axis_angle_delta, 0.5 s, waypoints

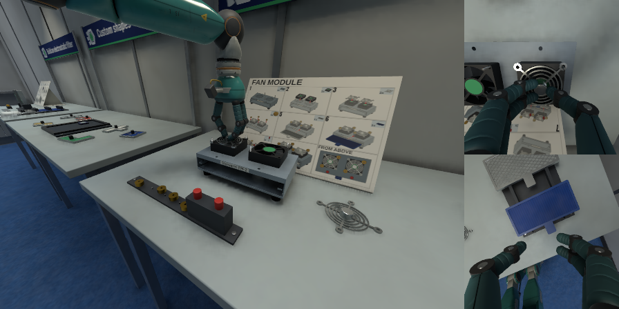R 367 -337 194, 25 -9 -96, -36 -93 -1, 47, tips 0 -33 145, 12 31 146, -12 31 146. L 542 280 118, 1 0 -100, 5 100 0, 11, tips 0 15 145, 12 -14 146, -12 -12 146. Base. Head 32 25. Camera 186 49 251, 77 48 -42, 53 -85 0

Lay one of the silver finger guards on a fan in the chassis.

right gripper: 4.8; thumb: 0.0 0.0 0.0; index: 0.0 0.0 0.0; middle: 0.0 0.0 0.0
left position: 0.0 0.0 -0.2; gripper: 2.8; thumb: 0.0 1.0 0.0; index: 0.0 -1.1 0.0; middle: 0.0 -1.2 0.0
base: 0.0 0.0 0.0
head: -0.1 0.0
